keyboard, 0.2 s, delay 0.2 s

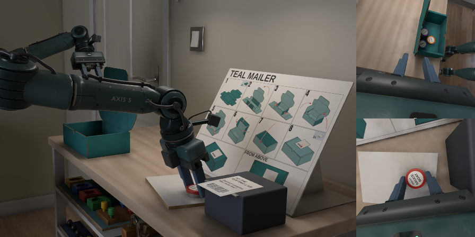R 44 328 931, 30 93 20, 53 0 -85, 46. L -291 166 1551, 33 77 -54, -85 0 -53, 36. Base. Camera 1204, 0 18 98, 100 -1 0

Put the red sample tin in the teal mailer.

R> a1 r21 x3
